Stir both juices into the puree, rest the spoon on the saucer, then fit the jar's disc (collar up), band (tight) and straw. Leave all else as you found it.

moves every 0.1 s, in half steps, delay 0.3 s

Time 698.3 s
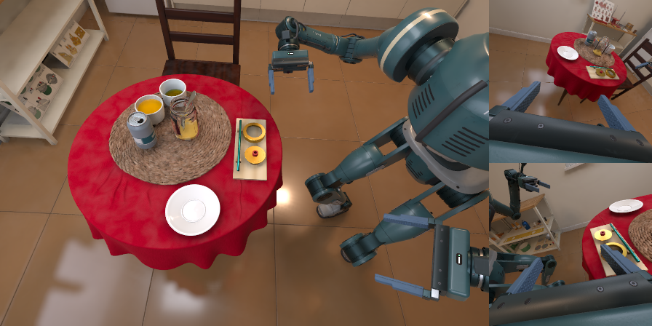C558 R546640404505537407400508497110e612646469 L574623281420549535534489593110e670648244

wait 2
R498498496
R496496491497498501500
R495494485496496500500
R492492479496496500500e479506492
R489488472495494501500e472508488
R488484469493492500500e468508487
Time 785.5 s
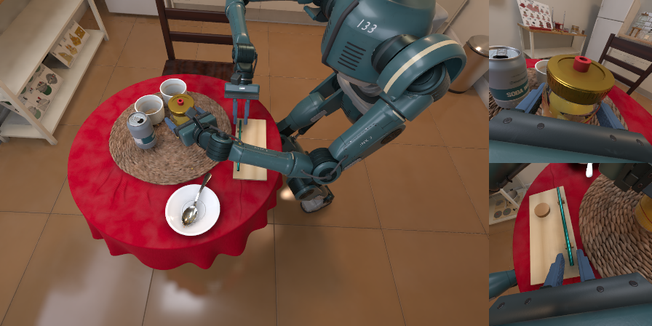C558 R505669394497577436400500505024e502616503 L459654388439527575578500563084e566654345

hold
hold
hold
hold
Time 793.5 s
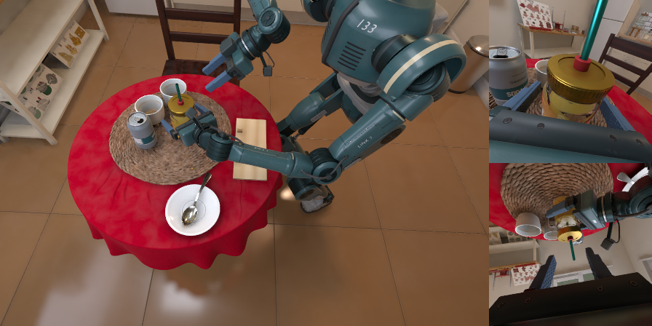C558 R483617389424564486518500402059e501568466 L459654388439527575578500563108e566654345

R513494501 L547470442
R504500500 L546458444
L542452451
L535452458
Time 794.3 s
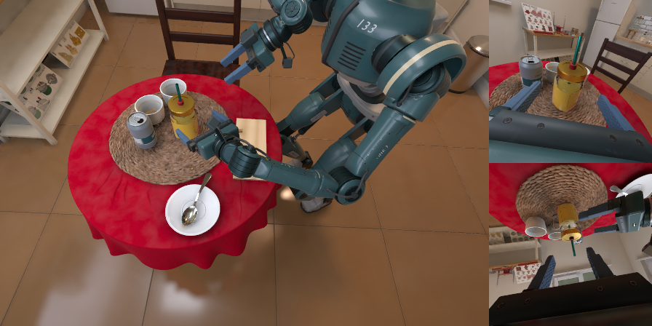C558 R493613391425564486518500402059e504562465 L475640368439527574577500563108e578653330

L500500500
hold
hold
L500500500
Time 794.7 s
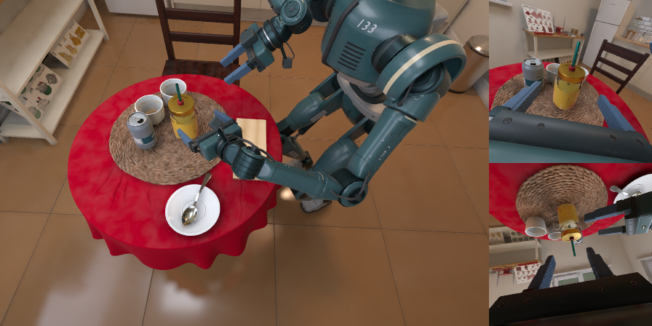C558 R493613391425564486518500402059e504562465 L476638367439527575578500563108e579652328

hold
hold
hold
hold
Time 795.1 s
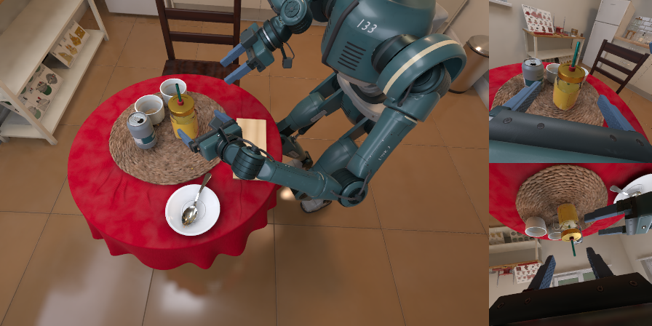C558 R493613391425564486518500402059e504562465 L476638367439527575578500563108e579652328

hold
hold
hold
hold
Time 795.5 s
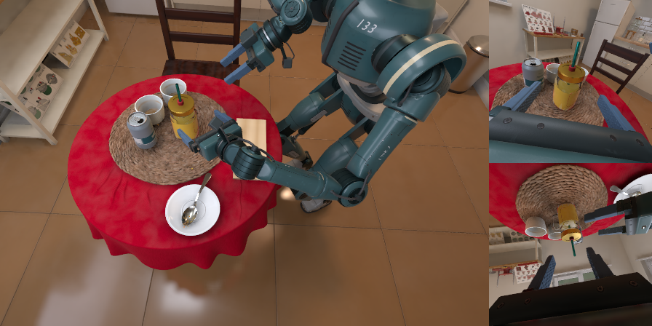C558 R493613391425564486518500402059e504562465 L476638367439527575578500563108e579652328

hold
hold
hold
hold
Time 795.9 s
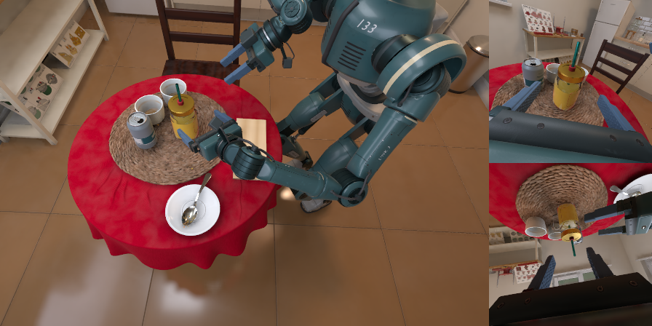C558 R493613391425564486518500402059e504562465 L476638367439527575578500563108e579652328

done
